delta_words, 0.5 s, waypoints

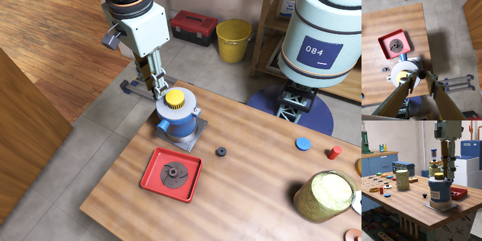R -125 496 453, 0 100 1, -66 0 75, 33. Camera 1481, -9 83 55, 99 11 0

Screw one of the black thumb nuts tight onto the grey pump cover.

R right 0 ccw 32
